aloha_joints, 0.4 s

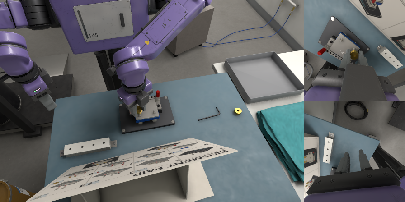R joints 124 63 70 125 -36 -111 -24, 400 -222 1042, 0 0 -100, -88 -48 0, 30. L joints 130 20 53 102 -32 -79 113, 464 57 1000, 0 1 -100, 48 -88 -1, 26. Torso joints 745. Base. Camera 817 40 1537, -57 10 -81, 21 98 -2
[2.271, 0.342, 0.931, 1.780, -0.562, -1.372, 1.976, 0.27, 2.171, 1.108, 1.217, 2.182, -0.628, -1.929, -0.412, 0.32, 0.745, 0.000, 0.000, 0.000]

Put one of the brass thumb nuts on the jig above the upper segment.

[2.269, 0.344, 0.929, 1.783, -0.568, -1.366, 1.975, 0.00, 2.171, 1.109, 1.217, 2.183, -0.629, -1.929, -0.413, 0.32, 0.745, 0.000, 0.000, 0.000]
